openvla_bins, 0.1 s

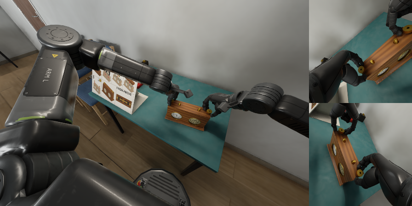R 273 41 513, 2 65 76, -29 -72 63, 31, tips 15 24 125, 24 70 125, 6 70 125, -10 40 63, -22 40 58. L 94 -13 565, 2 65 76, -53 66 -54, 30, tips 15 -24 124, 24 -69 125, 7 -70 125, -10 -41 62, -22 -39 57. Base. Camera 1346, -3 -65 -76

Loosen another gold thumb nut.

128 128 128 129 149 151 81 128 128 128 128 128 128 128 128 128 128 128 129 128 128 128 128 128 128 129 148 152 81 128 128 128 128 128 128 128 128 128 128 128 128 128 128 129 128 128 128
